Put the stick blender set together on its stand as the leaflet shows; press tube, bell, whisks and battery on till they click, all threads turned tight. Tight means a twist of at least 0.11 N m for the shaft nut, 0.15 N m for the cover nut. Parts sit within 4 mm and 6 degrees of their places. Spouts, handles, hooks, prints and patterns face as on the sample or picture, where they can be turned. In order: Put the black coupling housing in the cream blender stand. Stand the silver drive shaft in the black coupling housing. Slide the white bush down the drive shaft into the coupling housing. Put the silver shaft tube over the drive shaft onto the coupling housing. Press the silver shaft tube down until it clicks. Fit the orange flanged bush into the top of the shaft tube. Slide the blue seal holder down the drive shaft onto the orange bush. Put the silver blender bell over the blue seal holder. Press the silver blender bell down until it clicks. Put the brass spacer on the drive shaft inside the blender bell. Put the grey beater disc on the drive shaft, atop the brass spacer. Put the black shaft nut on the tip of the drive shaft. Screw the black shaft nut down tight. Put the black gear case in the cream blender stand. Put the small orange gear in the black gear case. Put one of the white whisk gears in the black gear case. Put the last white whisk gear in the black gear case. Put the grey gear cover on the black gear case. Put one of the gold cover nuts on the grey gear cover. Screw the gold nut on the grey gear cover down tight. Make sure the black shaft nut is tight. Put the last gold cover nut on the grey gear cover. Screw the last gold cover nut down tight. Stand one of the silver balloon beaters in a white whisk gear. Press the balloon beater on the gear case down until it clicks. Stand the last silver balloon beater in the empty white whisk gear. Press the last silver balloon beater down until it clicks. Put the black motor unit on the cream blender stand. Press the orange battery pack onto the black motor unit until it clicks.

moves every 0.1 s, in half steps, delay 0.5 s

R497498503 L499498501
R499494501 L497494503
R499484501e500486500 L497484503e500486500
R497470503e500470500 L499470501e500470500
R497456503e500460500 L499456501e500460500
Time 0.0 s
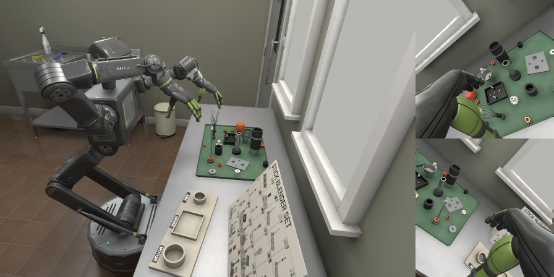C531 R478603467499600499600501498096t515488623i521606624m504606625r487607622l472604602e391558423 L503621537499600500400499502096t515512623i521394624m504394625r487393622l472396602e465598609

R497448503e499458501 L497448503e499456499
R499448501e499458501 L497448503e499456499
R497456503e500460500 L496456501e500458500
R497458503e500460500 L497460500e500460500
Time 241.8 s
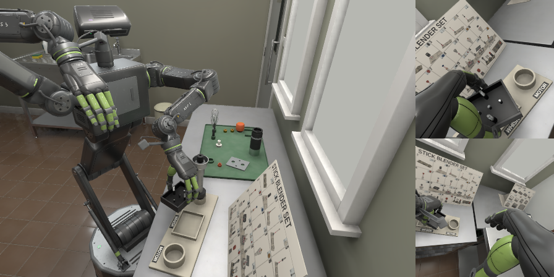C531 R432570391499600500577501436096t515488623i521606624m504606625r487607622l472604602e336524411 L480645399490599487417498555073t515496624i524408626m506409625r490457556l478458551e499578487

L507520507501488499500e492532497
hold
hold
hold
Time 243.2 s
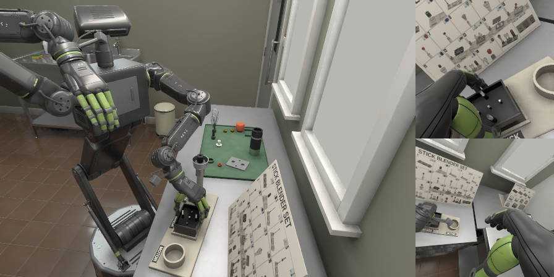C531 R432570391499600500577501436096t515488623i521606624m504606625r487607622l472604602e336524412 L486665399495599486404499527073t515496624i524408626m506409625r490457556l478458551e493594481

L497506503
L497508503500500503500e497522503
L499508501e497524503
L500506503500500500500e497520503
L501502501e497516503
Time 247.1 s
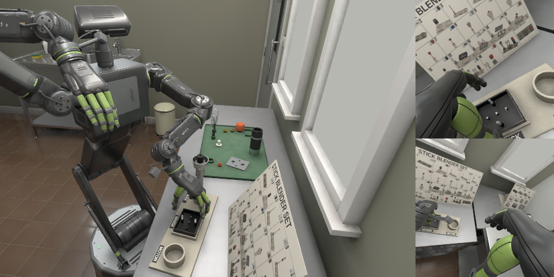C531 R432570392499600500577501436096t515488623i521606624m504606625r487607622l472604602e336524411 L486659399494598482404500528088t515506624i523401626m506405625r490459565l479460559e495601485

Lm501500495
L500494503t500489502i499505502
L501474504t500483501i500512501
L503446506501498501500t500485501i500512501m500500499
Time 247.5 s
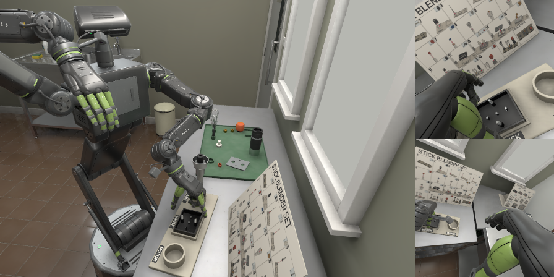C531 R432570392499600500577501436096t515488623i521606624m504606625r487607622l472604602e336524411 L486659399494598482404500528072t515512623i516394624m505456581r490460566l478461560e495601485

L506418511503494500500t500489500i500512500
L509400517504494499500t500487500i500511500e510442499
L511394525504494499500t500486500i500512500
L516396532503494500500t500488500i500511500
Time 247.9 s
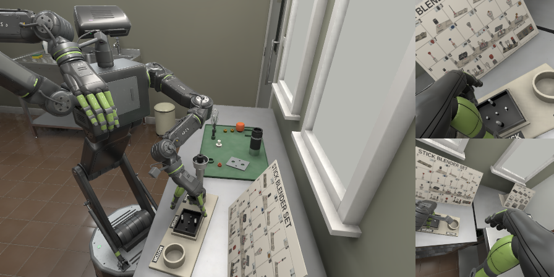C531 R432570391499600500577501436096t515488623i521606624m504606625r487607622l472604602e336524411 L486658399494598482404499528065t515507624i515398625m506456575r490460566l478461560e496600485

L520402542503496500500t500490500i500512500
L524410555504496499500t500492500i500512500e526452534
L531426571506494500500t500500499i500503499e531450548
L537440582506494500500t501494498i501508498m500500498r500499498l501500498e536444564
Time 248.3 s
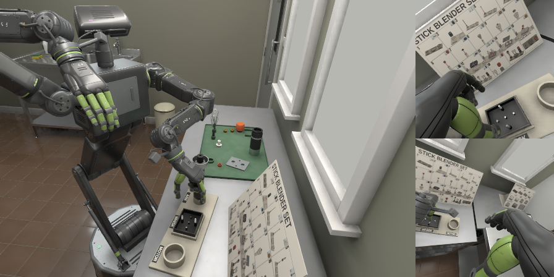C531 R432570391499600500577501436096t515488623i521606624m504606625r487607622l472604602e336524411 L488640401495599484403499525038t515489625i515415626m506456574r490460566l478461560e498589486

L538464592503494500500t500500499i500502500m500501500r500499500l501500500e537460573
L539482597503494500500t500494499i500507499m500500499r500500499l500500499e537472585
L540504602506494500500t501491499i501510498m500500497r500500497l500500498e533478589
L537520599506494500500t500499501i499500500m500500501r500500501l500500501e529496588
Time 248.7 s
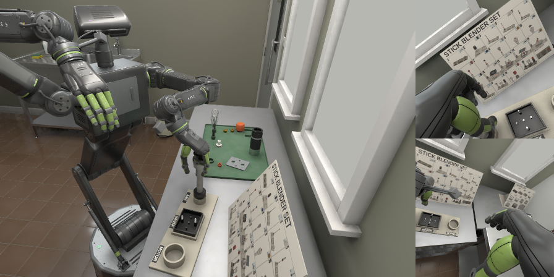C531 R432569392499600500577501436096t515488623i521606624m504606625r487607622l472604602e336524411 L492620411497599486402500521019t515477625i515429626m506456574r490460566l478461560e504578494

L533534597506494500500t500501501i500500501m500500501r500500501l500500501e524516583
L531542596506494500500t499504501i499495501m500500503r500500502e520522585
L529550590504494501500i499497501r500500501
L526556588503494500500
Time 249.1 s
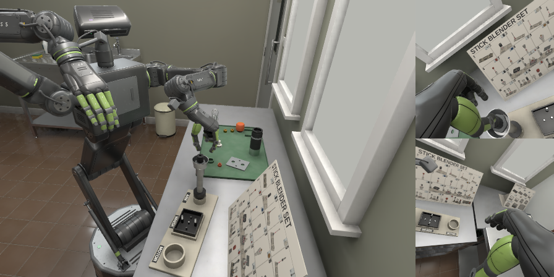C531 R432570392499600500577501436096t515488623i521606624m504606625r487607622l472604602e336524411 L501613431498599489401500517013t515474623i516434624m506457573r490460565l479461559e512571512

L523564585504496499500
L520566579506496500500
L517572576506494500500
L517576573504494499500e490532564
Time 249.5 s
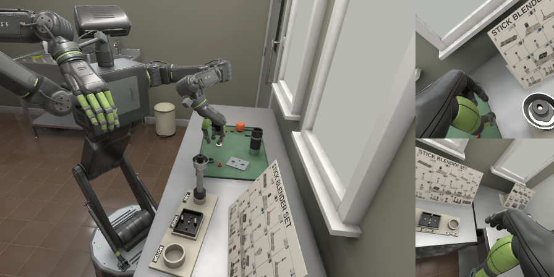C531 R432569392499600500577501436096t515488623i521606624m504606625r487607622l472604602e336524411 L509621452498600492401499512012t515473624i516435625m506457574r490460566l478461559e517575532

L514580568503494500500
L513582561503494500500
L510584549503494500500
L507582538504494499500
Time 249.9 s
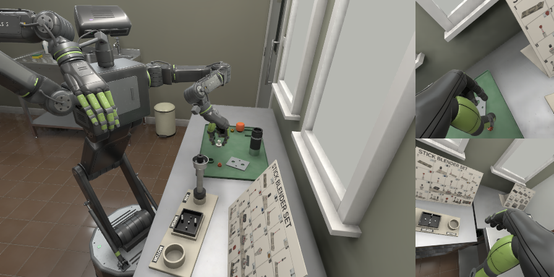C531 R432570392499600500577501436096t515488623i521606624m504606625r487607622l472604602e336524411 L514636470498600495400499509014t515473624i515432626m506457574r490460566l478461559e517583548

L504564524
L500542511503498500500
L499520504
hold
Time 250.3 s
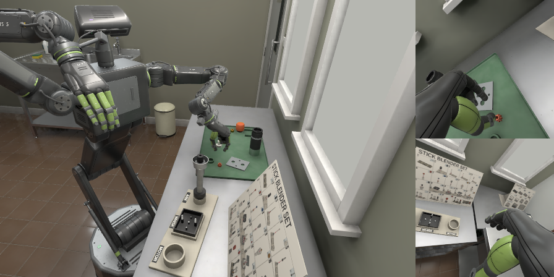C531 R432569392499600500577501436096t515488623i521606624m504606625r487607622l472604602e336524411 L517654484499600497400499504014t515473624i515432626m506457574r490460566l478461559e514591559

hold
hold
hold
hold
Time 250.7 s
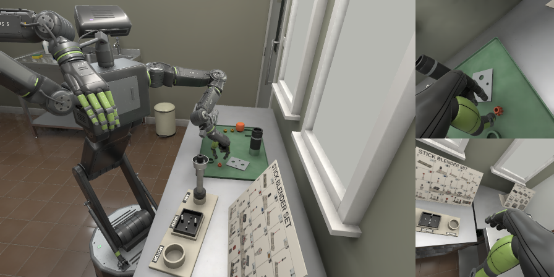C531 R432570392499600500577501436096t515488623i521606624m504606625r487607622l472604602e336524411 L518667489498600500400498502014t515473624i515432626m506457574r490460566l478461559e513595560

L499498499
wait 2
L497496500
hold
L499500501
